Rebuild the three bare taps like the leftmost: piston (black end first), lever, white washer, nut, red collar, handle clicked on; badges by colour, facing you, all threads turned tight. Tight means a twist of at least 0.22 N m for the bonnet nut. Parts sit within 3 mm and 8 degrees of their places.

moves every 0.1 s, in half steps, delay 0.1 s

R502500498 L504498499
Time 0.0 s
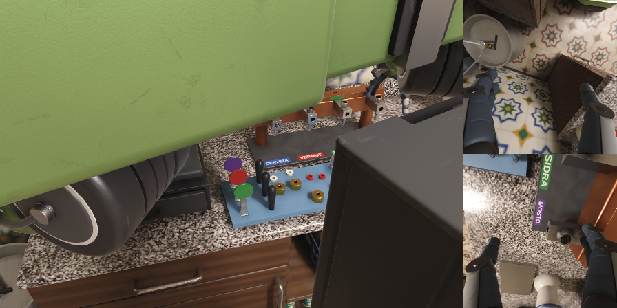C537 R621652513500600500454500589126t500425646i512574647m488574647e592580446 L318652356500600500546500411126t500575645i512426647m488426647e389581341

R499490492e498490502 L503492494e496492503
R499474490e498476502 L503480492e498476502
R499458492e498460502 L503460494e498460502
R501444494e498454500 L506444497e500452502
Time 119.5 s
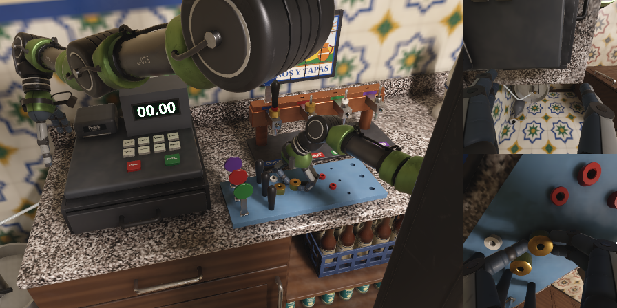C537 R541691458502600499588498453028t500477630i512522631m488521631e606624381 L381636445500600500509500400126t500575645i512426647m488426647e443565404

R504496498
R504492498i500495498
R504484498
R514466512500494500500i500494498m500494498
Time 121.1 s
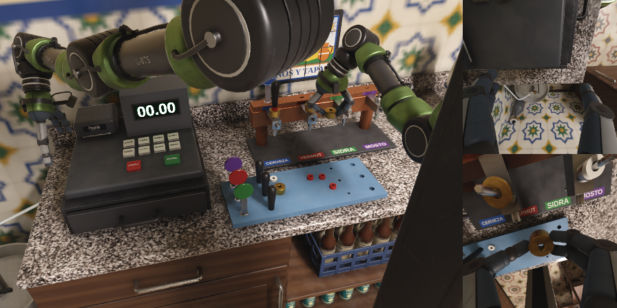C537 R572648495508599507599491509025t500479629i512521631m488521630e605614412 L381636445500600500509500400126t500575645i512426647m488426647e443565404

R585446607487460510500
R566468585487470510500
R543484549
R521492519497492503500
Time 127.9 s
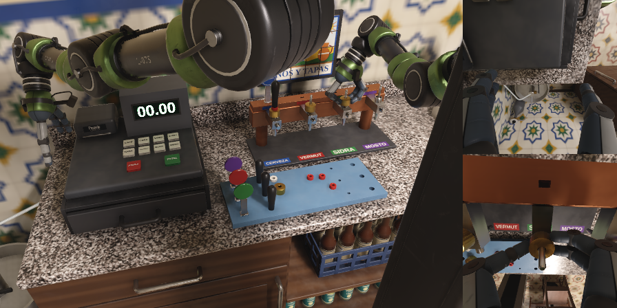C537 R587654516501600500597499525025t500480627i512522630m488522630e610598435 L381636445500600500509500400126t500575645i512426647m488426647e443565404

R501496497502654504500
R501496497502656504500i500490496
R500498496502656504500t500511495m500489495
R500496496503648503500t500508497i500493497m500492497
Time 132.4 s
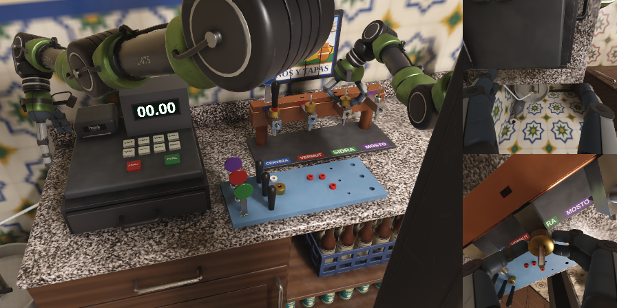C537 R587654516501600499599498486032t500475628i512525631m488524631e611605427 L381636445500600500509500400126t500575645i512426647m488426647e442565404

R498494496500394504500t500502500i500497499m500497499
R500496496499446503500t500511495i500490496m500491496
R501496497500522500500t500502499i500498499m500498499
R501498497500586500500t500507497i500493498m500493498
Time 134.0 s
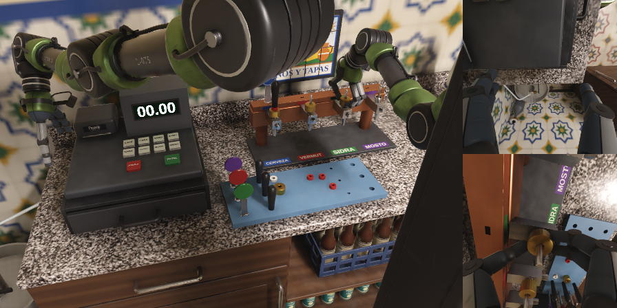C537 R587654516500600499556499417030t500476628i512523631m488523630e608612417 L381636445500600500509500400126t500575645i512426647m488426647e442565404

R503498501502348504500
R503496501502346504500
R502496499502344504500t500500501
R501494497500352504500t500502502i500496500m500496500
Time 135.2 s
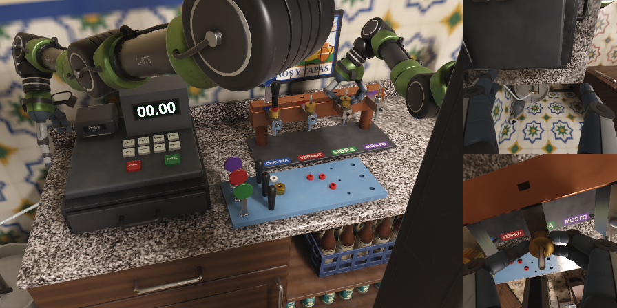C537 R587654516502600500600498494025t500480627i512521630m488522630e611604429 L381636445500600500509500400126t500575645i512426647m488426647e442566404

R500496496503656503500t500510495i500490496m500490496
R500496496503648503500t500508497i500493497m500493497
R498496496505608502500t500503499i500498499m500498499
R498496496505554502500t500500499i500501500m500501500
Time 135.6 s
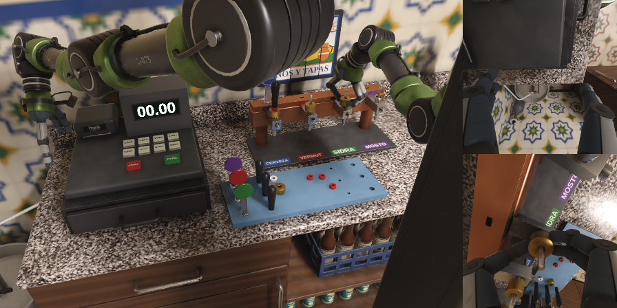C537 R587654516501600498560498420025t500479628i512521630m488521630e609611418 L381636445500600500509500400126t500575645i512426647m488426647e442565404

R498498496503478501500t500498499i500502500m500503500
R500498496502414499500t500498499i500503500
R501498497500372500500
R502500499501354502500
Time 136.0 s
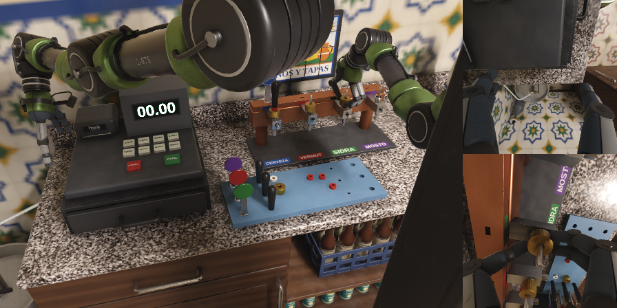C537 R587654516501600499556499417030t500476628i512523631m488523630e608612417 L381636445500600500509500400126t500575645i512426647m488426647e442565404

R503498501502348504500
R502496499502346504500
R502496499502346504500
R499494498500352504500t500502502i500496500m500496500
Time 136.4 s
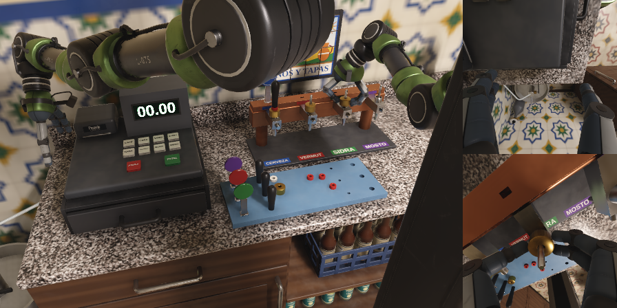C537 R587654516502600499599498486031t500476627i512525631m488524630e611605427 L381636445500600500509500400126t500575645i512426647m488426647e442565404

R500494496500392504500t500501501i500497499m500498499
R498494496499446503500t500511495i500490496m500491496
R500498496499522503500t500519488i500485492m500484492
R501498497500586500500t500518488i500484492
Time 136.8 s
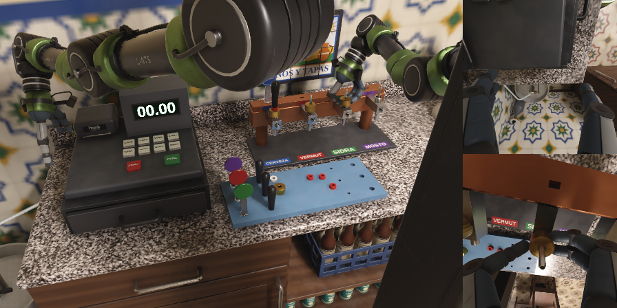C537 R587654516500600500587500549027t500478628i512522630m488522630e610595437 L381636445500600500509500400126t500575645i512426647m488426647e443565404

R501498497500630500500t500516491i500485493m500484493
R501496497501648502500t500514492i500486494m500485494
R501496497502654504500t500513494i500487495m500486495
R501496497502656504500t500512494i500488495m500487495
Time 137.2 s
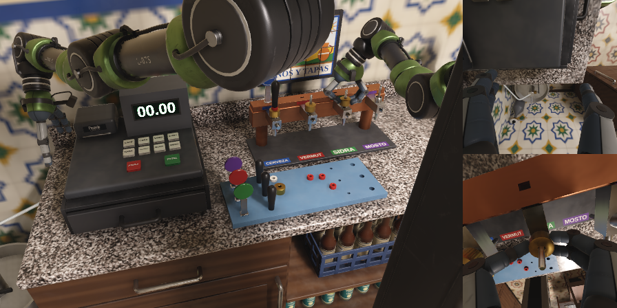C537 R587654516502600500600498494025t500480627i512522630m488522630e610604428 L381636445500600500509500400126t500575645i512426647m488426647e442566404

R500496496502656504500t500511495i500489495m500488495
R498496496503648503500t500510496i500490496m500490496
R498496496506608504500t500509496i500491496m500491496
Rt500508496i500492496m500492496
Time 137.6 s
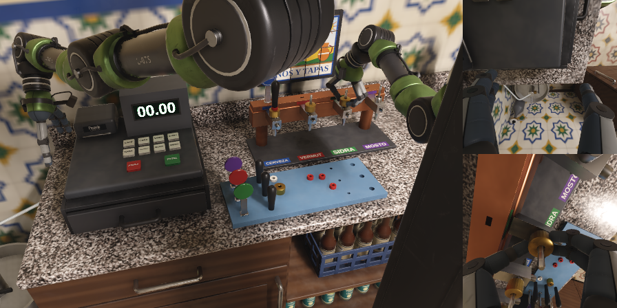C537 R587654516501600498560497420025t500479628i512521630m488521630e609611418 L381636445500600500509500400126t500575645i512426647m488426647e442565404

R498496496505526502500t500507497i500493497m500493497
hold
Rt500507497i500494497m500494497
hold
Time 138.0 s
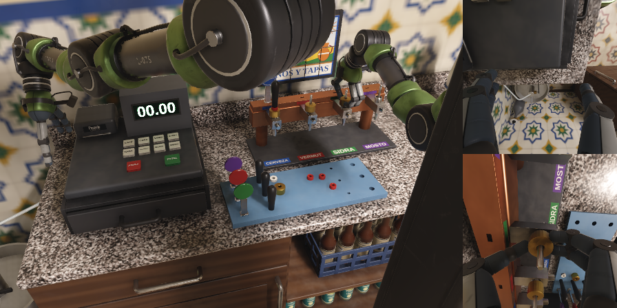C537 R587654516500600500537500407025t500478628i512521630m488521630e608613415 L381636445500600500509500400126t500575645i512426647m488426647e443565404

hold
R501498497500500500500
hold
hold
hold
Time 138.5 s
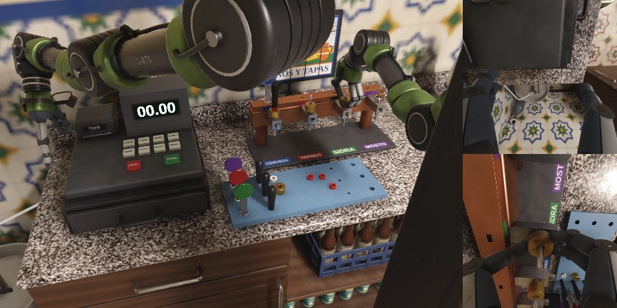C537 R587654516500600499537499407026t500478628i512521630m488521630e608613415 L381636445500600500509500400126t500575645i512426647m488426647e442565404

Rt500504499i500496499m500496499
R498498496502496499500t500501500i500499500m500499500
R498498496500456500500t500499500i500501500m500501500
R498498496500408500500t500497500i500503500m500503500
R500498496501370502500
R501498497501352502500
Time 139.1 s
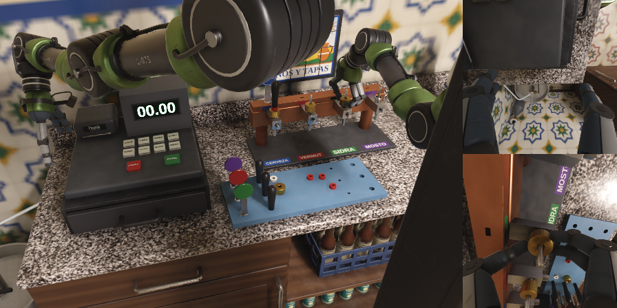C537 R587654516501600499555499417029t500476629i512523631m488522630e608612417 L381636445500600500509500400126t500575645i512426647m488426647e442565404

R503496501502346504500
R503496501502344504500
R500496500502344504500
R499496498500354504500t500503501i500496500m500497500
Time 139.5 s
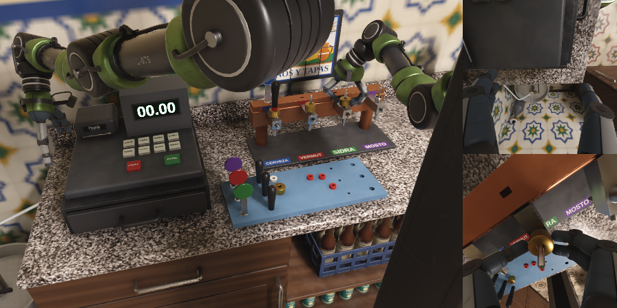C537 R587654516502600499599498486032t500475629i512524631m488524631e611605427 L381636445500600500509500400126t500575645i512426647m488426647e442565404

R500496496500394504500t500502499i500497499m500497499
R500496496499446503500t500511495i500491496m500491496
R500496496499522503500t500517489i500486493m500486493
R501498497500586500500t500513493i500489495m500488495
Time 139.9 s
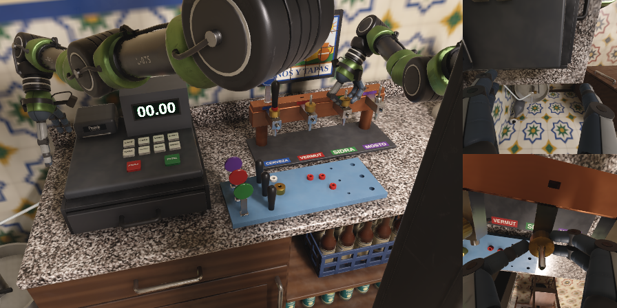C537 R587654516500600500587500549027t500478628i512522630m488522630e610595437 L381636445500600500509500400126t500575645i512426647m488426647e443565404

R501496497500630500500t500512494i500488495m500487495
R501496497500648500500t500511495i500489496m500488495
R501496497501654502500
R501496497502656504500t500510496i500490496
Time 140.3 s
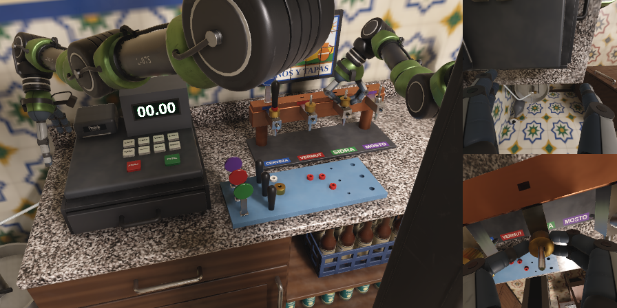C537 R587654516502600500600498494025t500479627i512521630m488522631e611604429 L381636445500600500509500400126t500575645i512426647m488426647e442566404

R500496496503656503500t500509496i500491496m500490496
R500496496503648503500t500507497i500494497m500493497
R499496498505608502500t500503499i500498499m500498499
R499496498505556502500t500500499i500501500m500502500
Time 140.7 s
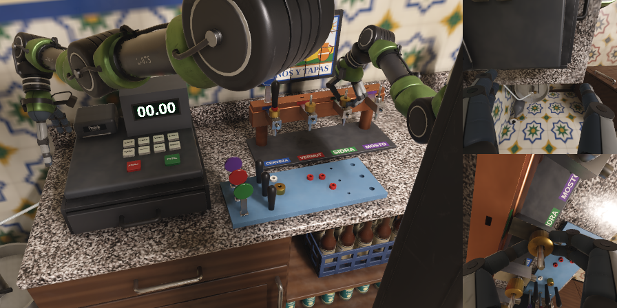C537 R587654516501600498560498420025t500478628i512521630m488520630e609611418 L381636445500600500509500400126t500575645i512426647m488426647e442565404

R501498497504480500500t500498499i500502500m500504500
R500498496502416499500i500503500m500504500
R501498497500372500500i500502500
R502498499501354502500
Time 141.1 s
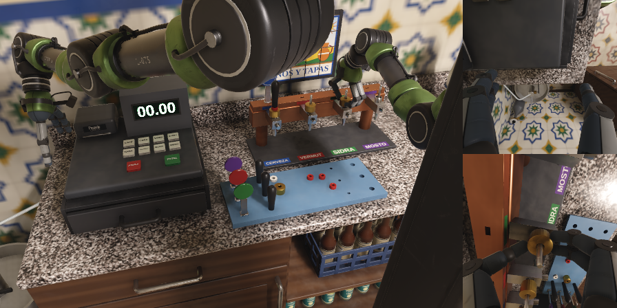C537 R587654516501600499555499417030t500476628i512523631m488523630e608612417 L381636445500600500509500400126t500575645i512426647m488426647e443565404

R503496501502348504500
R502496499502346504500
R502496499502344504500
R501496497500352504500t500501502i500496500m500496500
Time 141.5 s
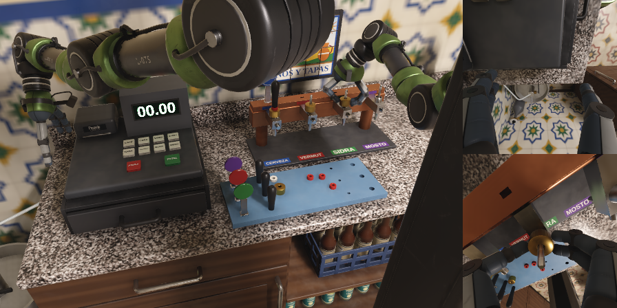C537 R587654516502600499599498486032t500476627i512524631m488525630e611605427 L381636445500600500509500400126t500575645i512426647m488426647e442565404

R500496496500392504500t500502502
R498496496499446503500t500498502i500499500m500499500
R501496497498522501500t500504498i500496498m500496498
R501498497500586500500t500510494i500491495m500492496
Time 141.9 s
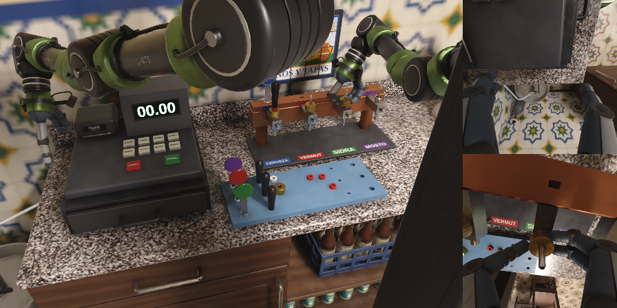C537 R587654516500600500587500549029t500477629i512523631m488523631e610595437 L381636445500600500509500400126t500575645i512426647m488426647e443565404

R501498497500630500500t500515491i500488494m500488494
R500498496501648502500t500512493m500489495
R500496496501654502500t500512494i500489496m500489496
R500496496502656504500
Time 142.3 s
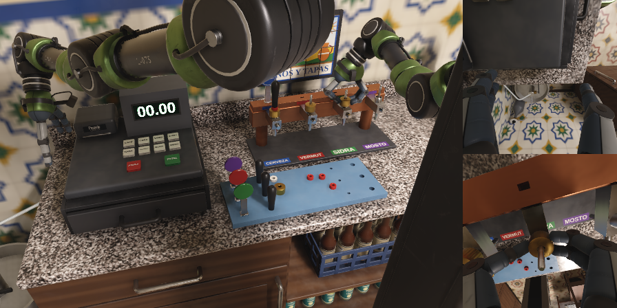C537 R587654516502600499600498494025t500479627i512521630m488522630e611604429 L381636445500600500509500400126t500575645i512426647m488426647e442566404

R500496496503656503500
R498496496503648503500t500509496i500492497m500492497
R498496496505610502500t500503499i500497499m500498499
R498496496505556502500t500499500i500501500m500501500
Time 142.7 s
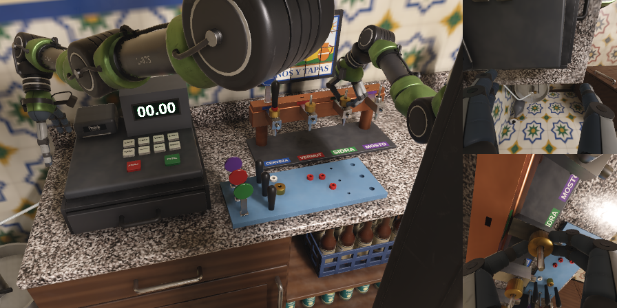C537 R587654516501600498560497420025t500479627i512520630m488521630e609611418 L381636445500600500509500400126t500575645i512426647m488426647e442565404

R498496496505480502500t500498500i500503500m500503500
R498498496503416501500
R501498497503372501500t500500499
R502498499501354502500
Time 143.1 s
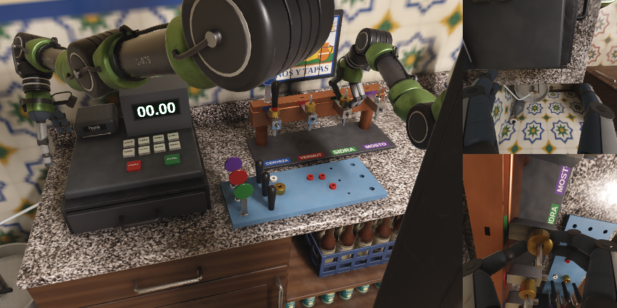C537 R587654516500600499556499417030t500476628i512523630m488523630e608612417 L381636445500600500509500400126t500575645i512426647m488426647e442565404

R503496501502348504500
R503496501502346504500
R500496500502344504500
R499496498502352504500t500502502m500497500
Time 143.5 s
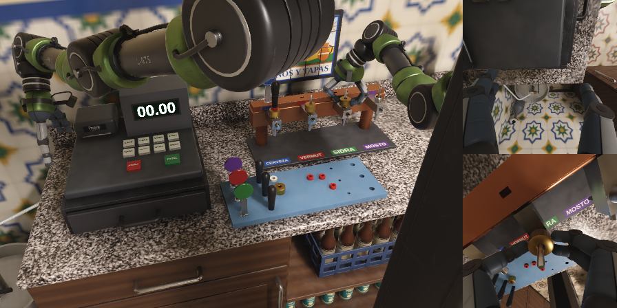C537 R587654516501600499599498486031t500476627i512524630m488524630e611605427 L381636445500600500509500400126t500575645i512426647m488426647e442565404

R498494496500392504500t500503500i500496499m500496499
R500494496499446503500t500514493i500488495m500488495
R501496497498522501500t500522485i500481491m500481491
R501498497500586500500t500519487m500482491
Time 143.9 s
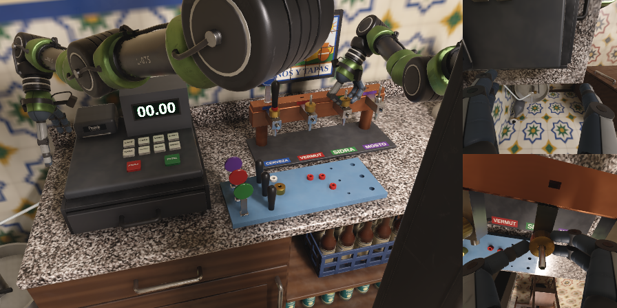C537 R587654516500600500587500549026t500479628i512522630m488522630e610595437 L381636445500600500509500400126t500575645i512426647m488426647e443565404

R501496497500630500500t500517490i500484493m500483492
R501496497501648502500t500514492i500486494m500486494
R501496497502654504500t500510495i500489496m500489495
R501496497502656504500t500509496i500490496m500490496
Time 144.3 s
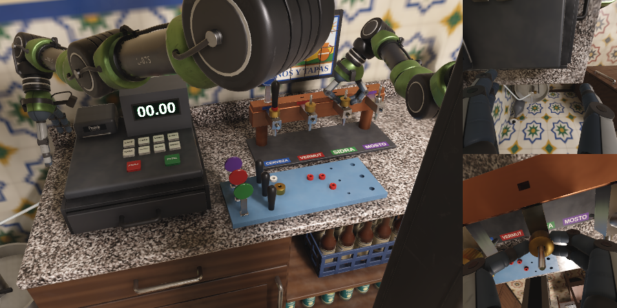C537 R587654516502600500600498494025t500480627i512521630m488522630e610604428 L381636445500600500509500400126t500575645i512426647m488426647e442566404

R501496497502656504500
R501496497503648503500
R499496498505606502500
R499496498505560502500t500508497i500492497m500492497
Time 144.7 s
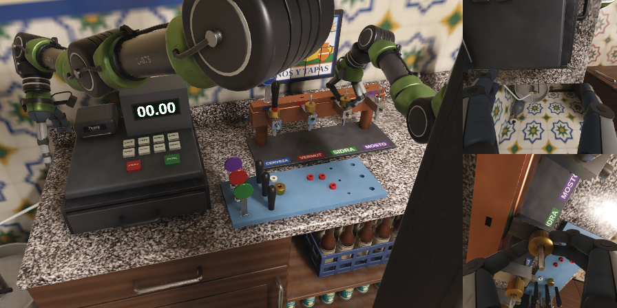C537 R587654516501600498560498420025t500479628i512521630m488521630e609611418 L381636445500600500509500400126t500575645i512426647m488426647e442565404

Ri500493497m500493497
Rt500507497
Rt500507497m500494497
Rt500506497i500494497
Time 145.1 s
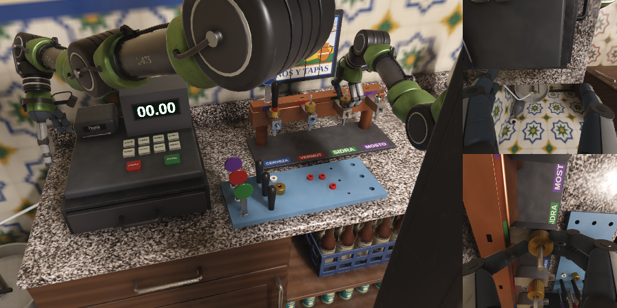C537 R587654516500600499537499407025t500478628i512521630m488521631e608612416 L381636445500600500509500400126t500575645i512426647m488426647e443565404

Rt500503499i500497499m500497499
R498496496502502499500t500501500i500499500m500499500
R500496496502476499500t500499500i500501500m500502500
R500498496500430500500t500497500i500503500m500503500
R500500496500386500500m500503500
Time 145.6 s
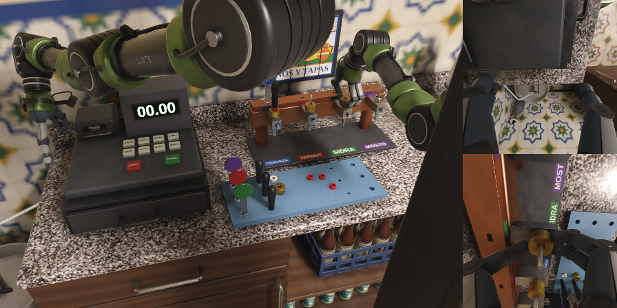C537 R587654516500600500537500407027t500478629i512522631m488521631e608613415 L381636445500600500509500400126t500575645i512426647m488426647e442565404

R501500497500360500500
R502498499501350502500
R503496501502346504500m500501500
R503496501502344504500
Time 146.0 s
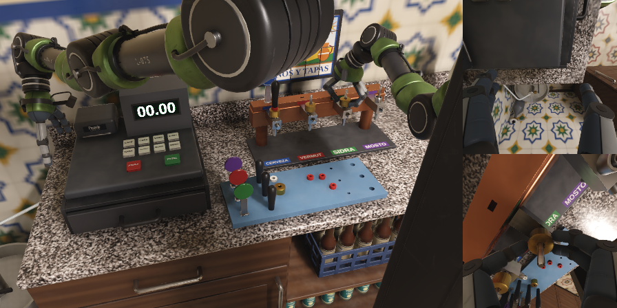C537 R587654515502600499589498454032t500475629i512525631m488524631e610608422 L381636445500600500509500400126t500575645i512426647m488426647e442565404

R502496499500344504500
R500496496500370504500t500500501i500499500m500499500
R498494494500416504500t500506498i500494498m500494498
R500496496499484503500t500502501i500496500m500496500
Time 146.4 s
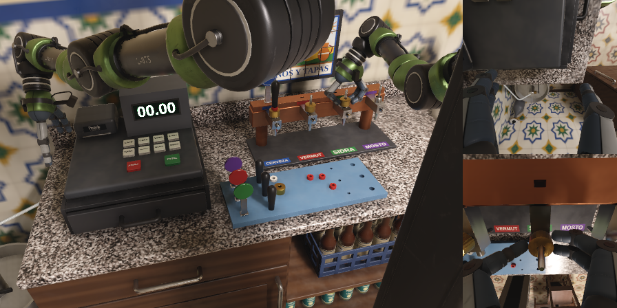C537 R587654516501600500593499537033t500475629i512524631m488524631e610597435 L381636445500600500509500400126t500575645i512426647m488426647e442565404

R501496497500558500500t500506498i500495498m500495498
R501498497500612500500t500512493i500490495m500489495
R501498497500640500500t500513492i500490495m500489494
R501496497501652502500t500512494i500489496m500489496
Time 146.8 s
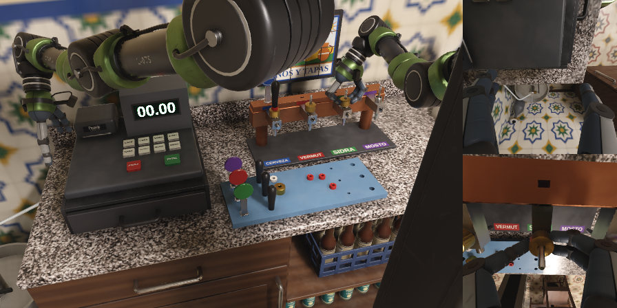C537 R587654516501600500597499525026t500479628i512521630m488522630e610599433 L381636445500600500509500400126t500575645i512426647m488426647e443566404

R501496497501656502500t500511495i500490497
R500496496502656504500t500510496i500491497m500490497
R500496496503656503500m500491497
R498496496505630502500t500505497i500496498m500496498
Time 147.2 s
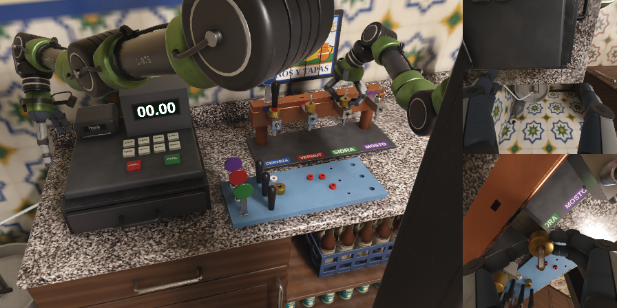C537 R587654516502600498588498452025t500479628i512521630m488521631e610609421 L381636445500600500509500400126t500575645i512426647m488426647e442565404

R498496496505586502500t500501500i500501500m500501500
R498496496505518502500t500499500i500502500m500502500
R498496496503444501500t500498500i500503500m500504500
R501498497502390499500t500498499
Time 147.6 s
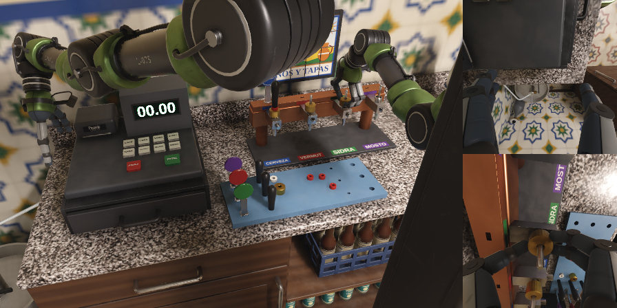C537 R587654516500600499540499409027t500478629i512521631m488521631e608612416 L381636445500600500509500400126t500575645i512426647m488426647e443565404

R502498499503360501500
R503498501502350504500
R503498501502346504500
R502496499502346504500t500501500
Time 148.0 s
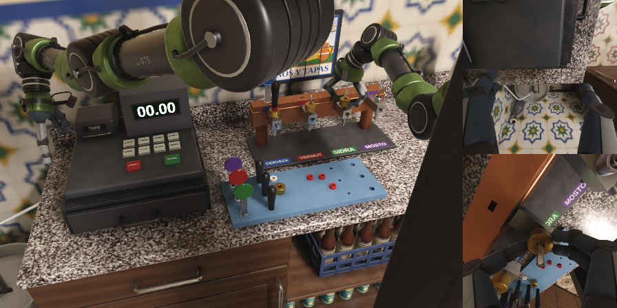C537 R587654516501600499589498455032t500475628i512524631m488524631e610608422 L381636445500600500509500400126t500575645i512426647m488426647e442565404

R499496498502346504500i500501500
R498494496499370503500t500499501i500499500m500499500
R498494496499416503500t500506498i500494498m500494498
R500496496499484503500t500502501i500497500m500497500
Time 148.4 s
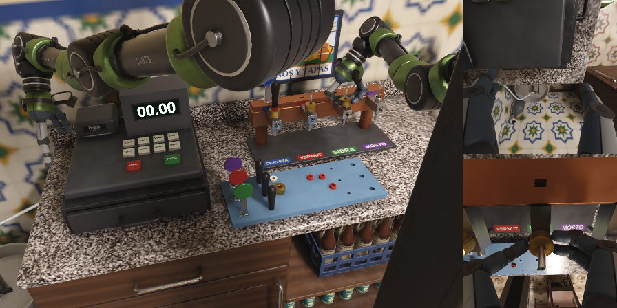C537 R587654516501600501593499537032t500476628i512524631m488524631e610597435 L381636445500600500509500400126t500575645i512426647m488426647e442565404

R503498497500558500500t500507498i500495498m500494498
R503498497500610500500t500512493i500489495m500489495
R503498497500640500500t500514491m500488494
R501496497501652502500t500513493i500488495m500488495
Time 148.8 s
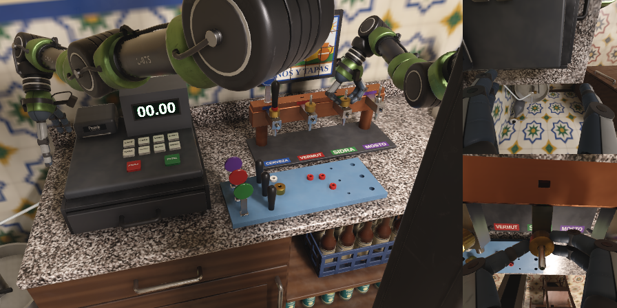C537 R587654516501600500597499525026t500479628i512522630m488522630e610599433 L381636445500600500509500400126t500575645i512426647m488426647e443566404

R500496496502656504500t500512494i500489496m500489496
R500496496502656504500t500511495i500490496
R500496496503656503500t500510495m500490496
R498496496505632502500t500505497i500495498m500495498
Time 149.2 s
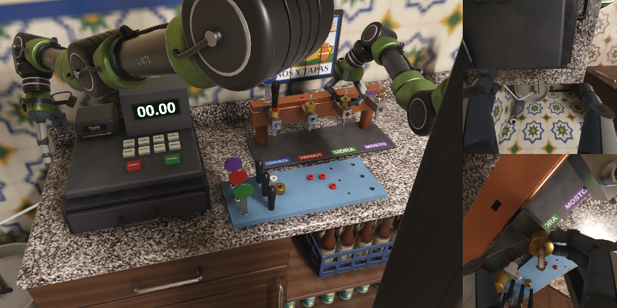C537 R587654516502600498582498443025t500479628i512521630m488521630e610609421 L381636445500600500509500400126t500575645i512426647m488426647e442566404

R498496496505586502500t500501500i500501500m500501500
R498496496505518502500t500499500i500502500m500502500
R498496496503444501500t500498500i500504500m500504500
R500498496503390501500t500499499
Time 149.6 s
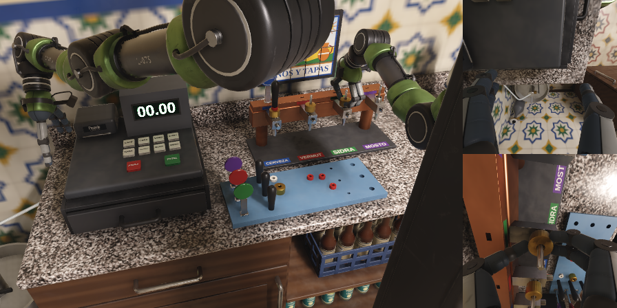C537 R587654516500600499541499409028t500477629i512522630m488522630e608612416 L381636445500600500509500400126t500575645i512426647m488426647e443566404

R501498497501360502500
R503498501502376504500t500499501i500495500m500495500
R501496502502416506500i500496500m500495500
R501496502502468504500i500499500
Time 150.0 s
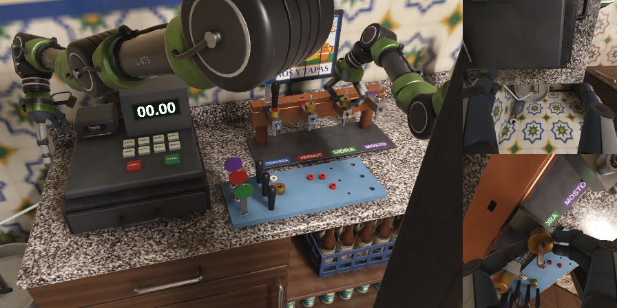C537 R587654516501600499588498453031t500476628i512524630m488524630e610609422 L381636445500600500509500400126t500575645i512426647m488426647e442565404

R499496498501512502500m500501500
R502496499502542499500t500512494i500491496m500492496
R502498499502556499500t500522485i500482491m500484491
R502498499500550500500t500527479i500477487m500478487
